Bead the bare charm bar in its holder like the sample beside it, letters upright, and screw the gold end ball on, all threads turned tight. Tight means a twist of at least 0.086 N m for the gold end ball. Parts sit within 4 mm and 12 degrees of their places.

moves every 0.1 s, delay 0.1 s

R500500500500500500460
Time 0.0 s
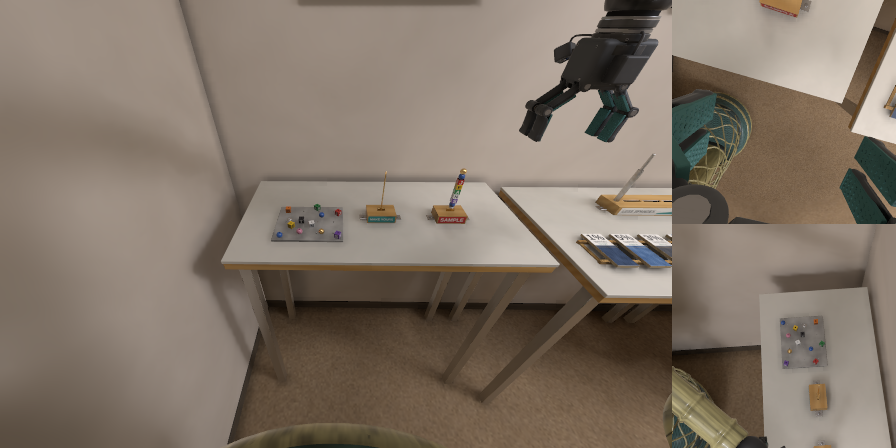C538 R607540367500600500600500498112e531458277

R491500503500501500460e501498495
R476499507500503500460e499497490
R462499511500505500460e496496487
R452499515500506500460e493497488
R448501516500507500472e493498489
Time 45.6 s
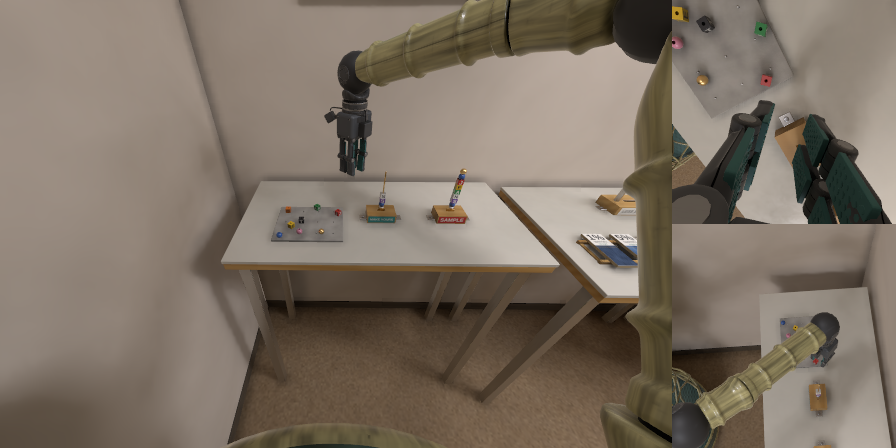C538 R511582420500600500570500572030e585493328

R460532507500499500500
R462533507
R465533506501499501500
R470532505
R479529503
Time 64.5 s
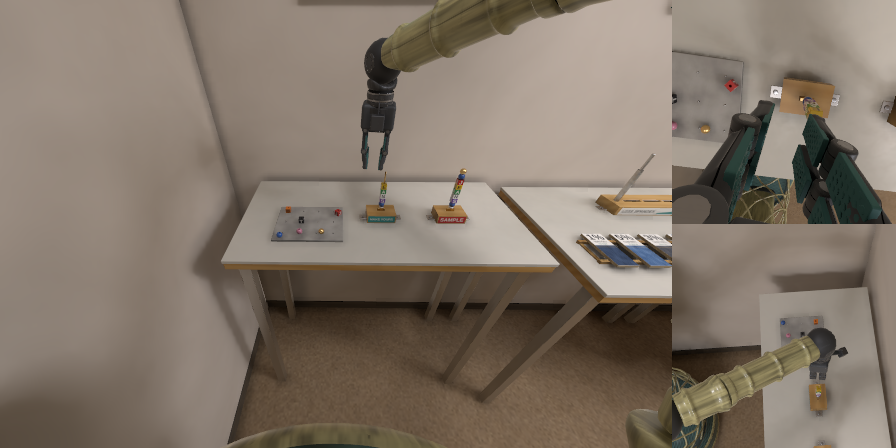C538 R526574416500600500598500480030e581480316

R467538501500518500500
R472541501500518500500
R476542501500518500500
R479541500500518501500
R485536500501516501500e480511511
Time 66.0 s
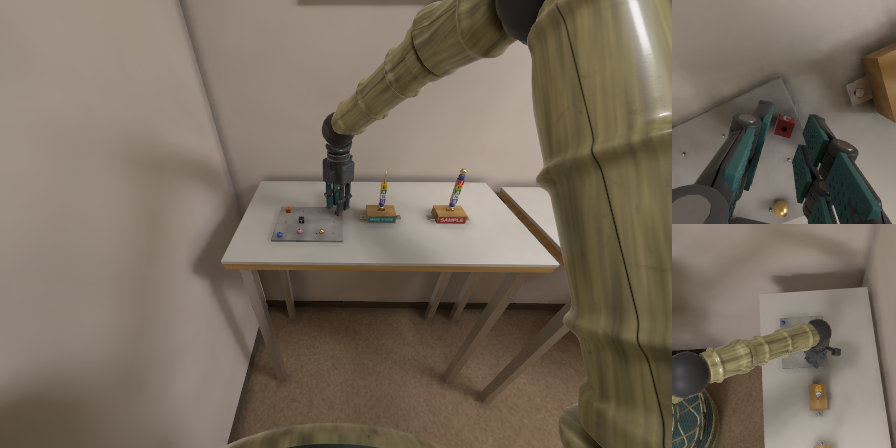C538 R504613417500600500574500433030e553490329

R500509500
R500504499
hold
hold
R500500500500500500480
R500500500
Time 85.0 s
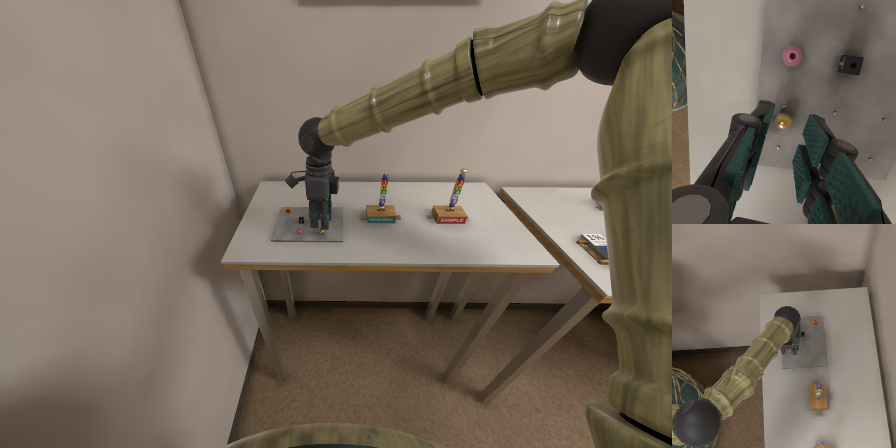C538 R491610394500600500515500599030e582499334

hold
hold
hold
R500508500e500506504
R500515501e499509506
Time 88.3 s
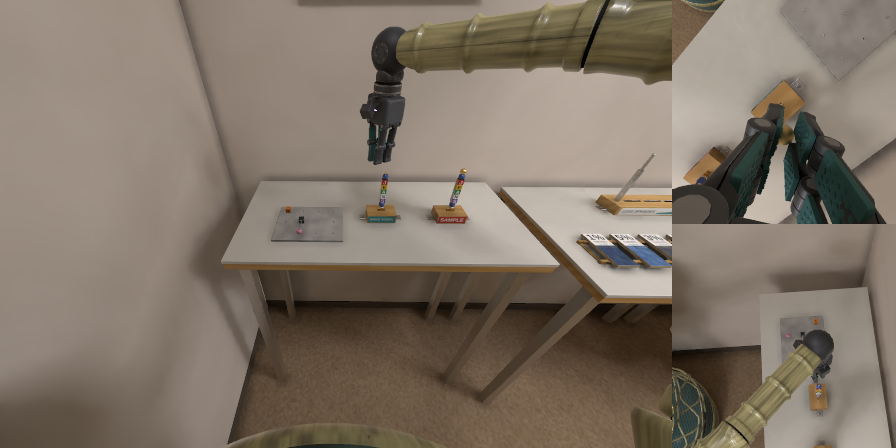C538 R533570414500600500450500586013e612503325

R506510503
R500507500500500499500
hold
hold
hold
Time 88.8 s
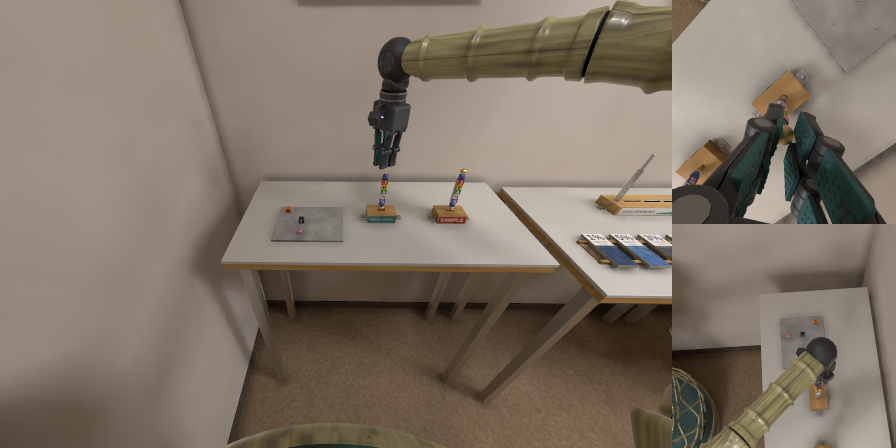C538 R536574416500600500447500585013e615506325

R500500500
R501502500
R503503500
R504504500
R504504501
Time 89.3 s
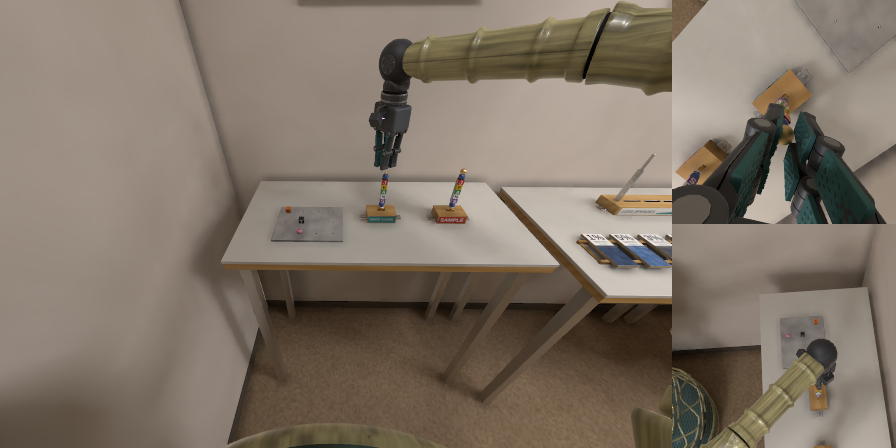C538 R537575416500600500448500585013e615506325

R503504501
R501504500
R500505499
R500505500
R500505500
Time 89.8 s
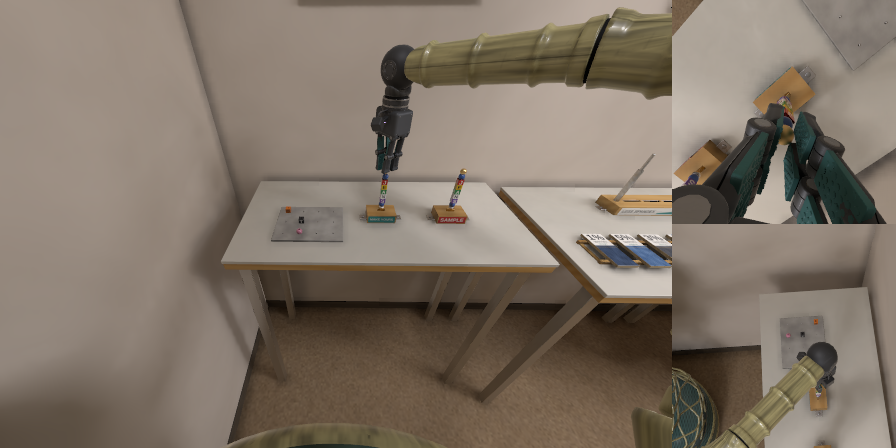C538 R538578416500600500447500585013e616507326

R499505500
R500500500
hold
hold
R499500500
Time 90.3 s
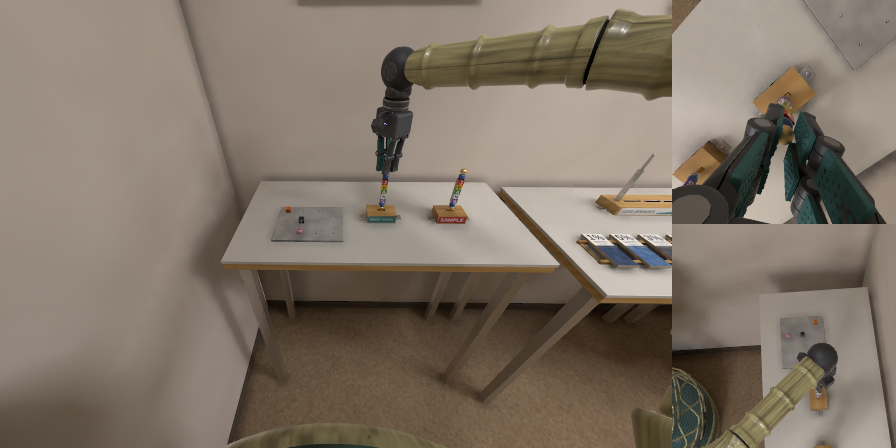C538 R538578416500600500448500585013e616507326

hold
hold
R499500500500522500500
R499500500500544500500e491485494
R499500499500553500500
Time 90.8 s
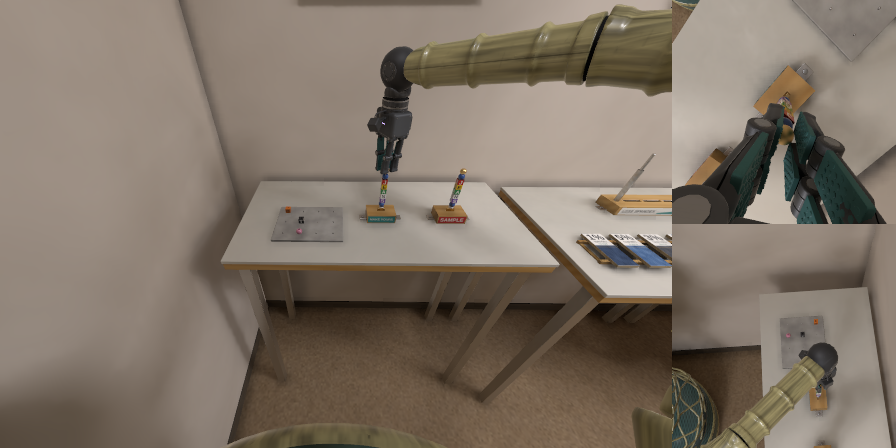C538 R537578416500600500477500597013e614504325

R500500500500553500500
R500501500500554500500e485481492
R499501500500553500500
R499501499499554500500e481481492
R499501499499554500500
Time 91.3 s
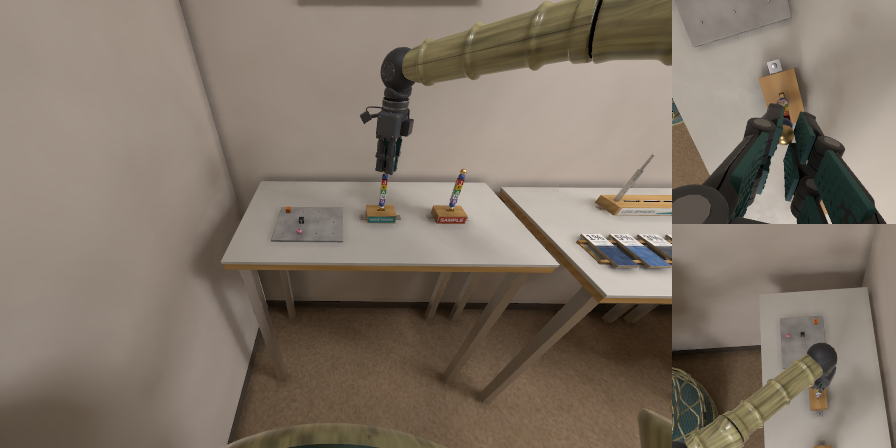C538 R538578416500600500570500572013e605493320

R499501500499553499500e477481492
R500502500500553499500
R500502500500553500500
R499502500500553500500e473482492
R499502500499553500500
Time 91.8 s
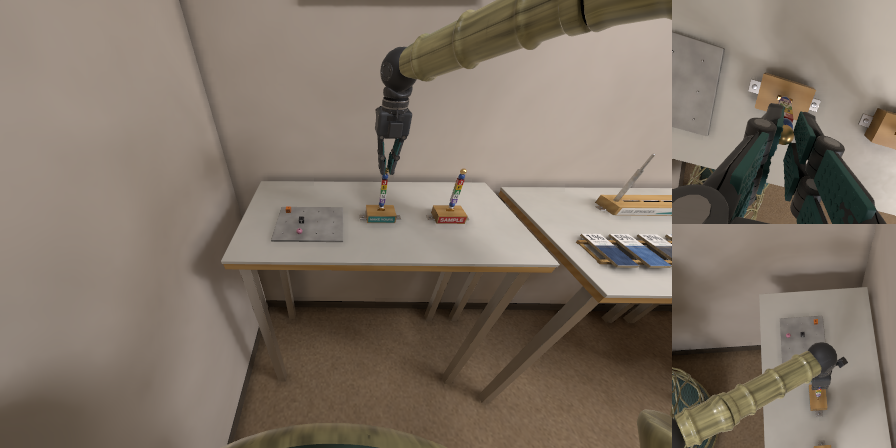C538 R538578416500600500598500480013e592483315

R500503500499553500500
R500503500500554499500e466485492
R499503500500553499500
R499504500499554500500
R499504500499554500500e461489494
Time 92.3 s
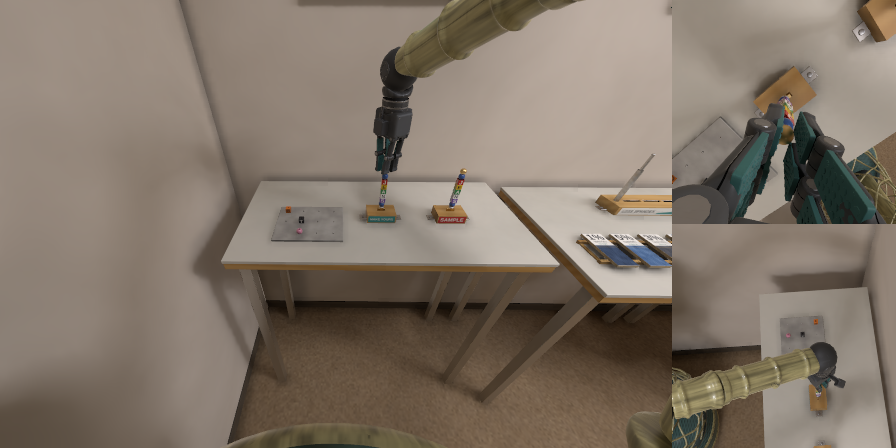C538 R538577416500600500545500411013e578476311

R499504500499553499500e460491494
R499504500499553499500e459493495
R499505499500553499500e457496495
R499505499500551499500e458498495
R499505500499543500500
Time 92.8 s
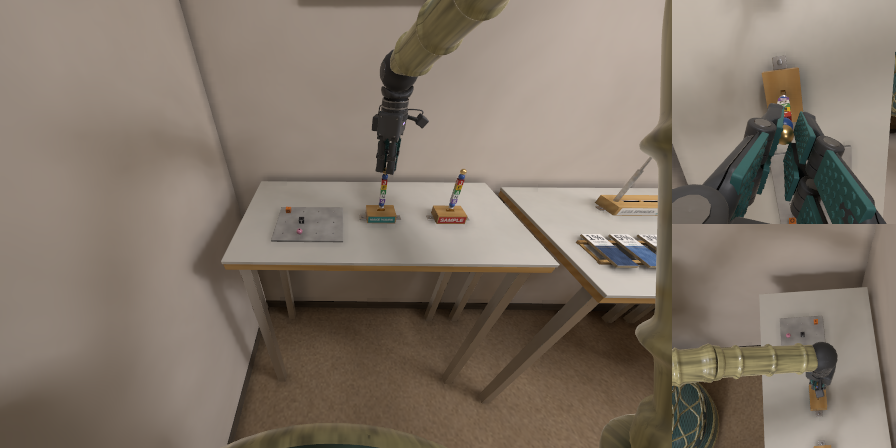C538 R538577416500600501450501413013e556471308

R499505500499531500510
R500505500499516500500
hold
R499505500500500500500
R499505500500495500500
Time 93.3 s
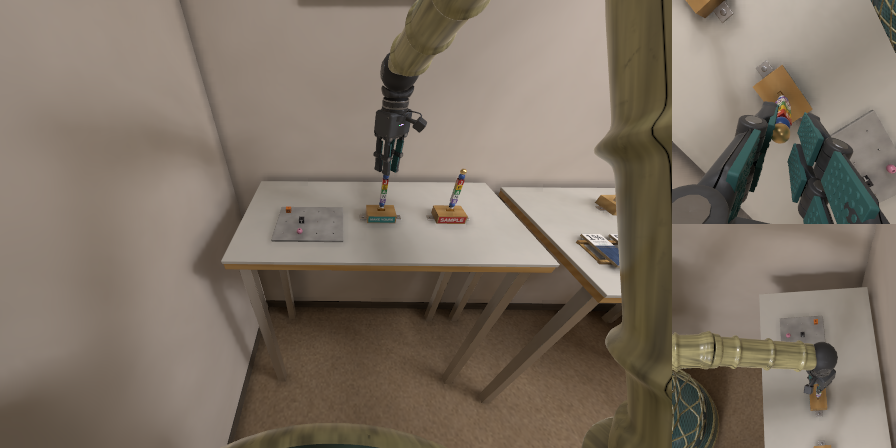C538 R538578416500600500420500439022e545471306

R499503499500476500500
R499500499500456500500e536500504
R501499500500447500500
R501500500500445500500
R499499500500444500500e545507507
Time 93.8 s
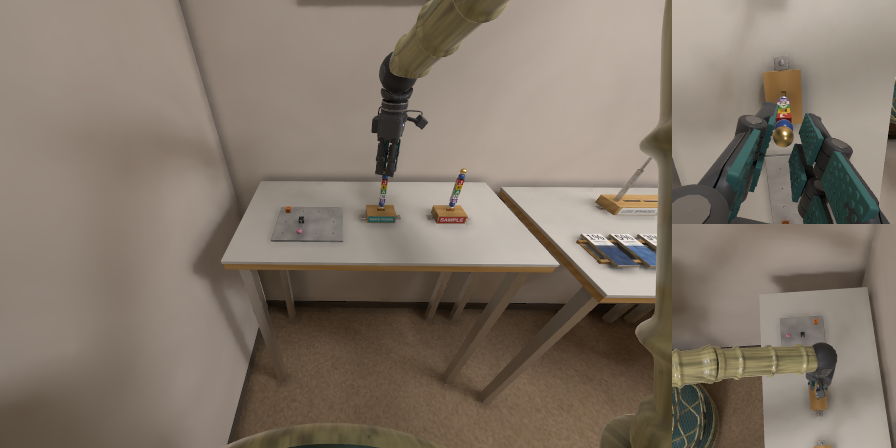C538 R538579416500600500473500404023e557471308

R498499500500444500500
R500500500500445501500
R500500500500445501500e541514509
R500499500500445500500
R500500500500445500500e537517510
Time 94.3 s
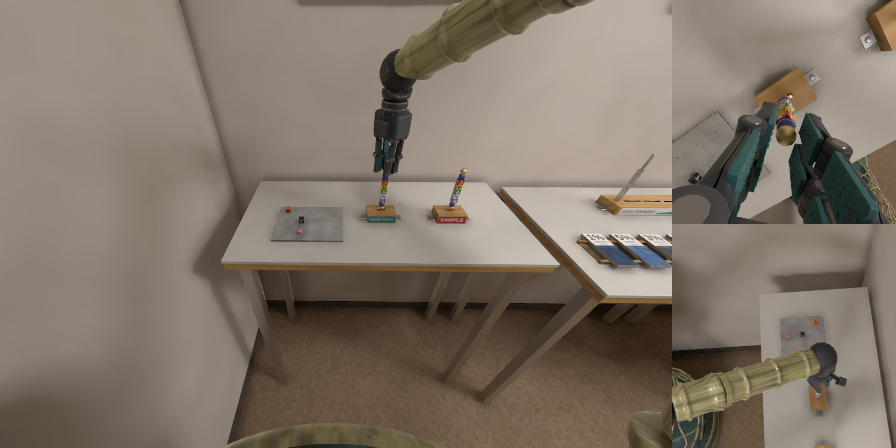C538 R538579416500600500577500436023e583478313

R500500500500445500500
R500500500500445500500e533520509
R500500500500445500500
R500500500500445500500
R500500500500445500500e526521509
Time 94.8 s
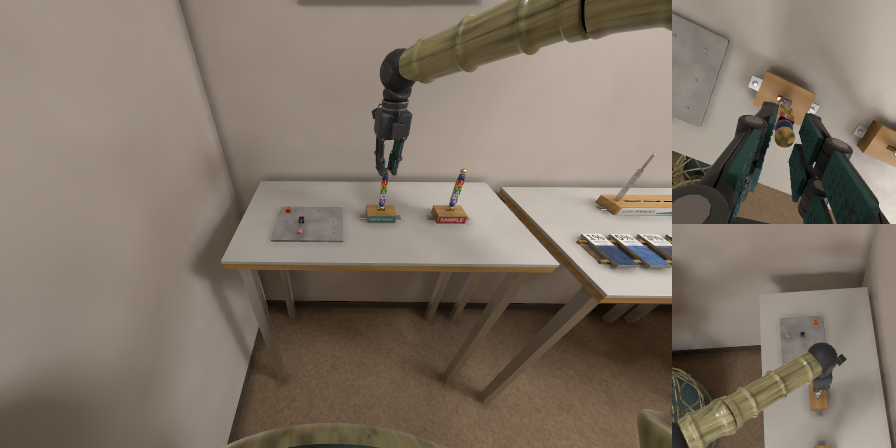C538 R538579416500600500594500533023e599488318

R499499499500444500500
R500500500500445500500e523522509
R500500500500445500500
R500500500500445500500e518522508
R499500500500445500500
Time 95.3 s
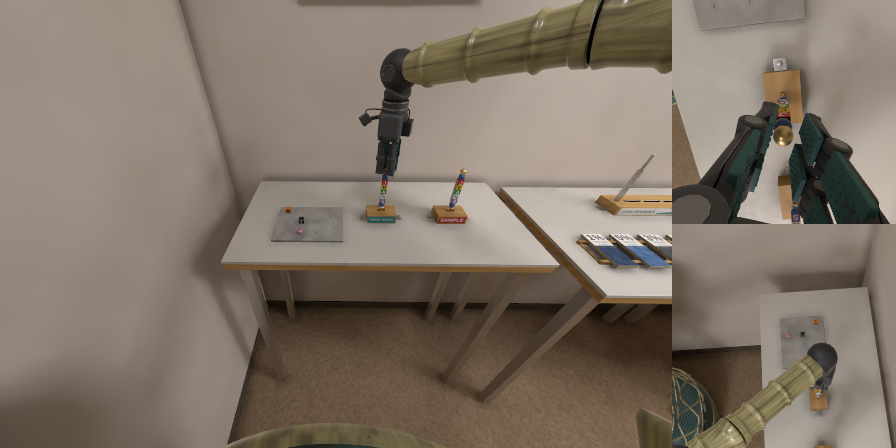C538 R538579416500600500529500596023e609498322

R500500500500445500500e515521508
R500500500500445500500
R500501500500445500500e513519507
R499500499500445500500
R499500499500446500500e510518506
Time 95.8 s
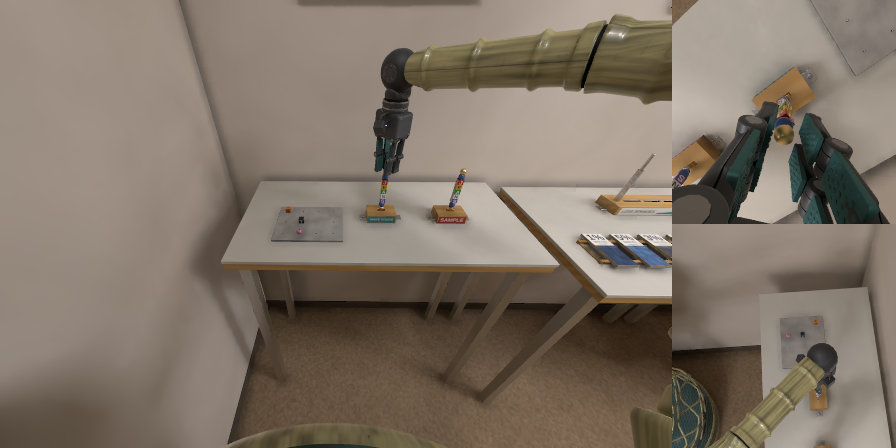C538 R538579416500600500433500574023e617509326

R500500500500448500500
R500500500500457500500
R499500500500467500500e505511504
R499499500500482500500
R500500500500494500500
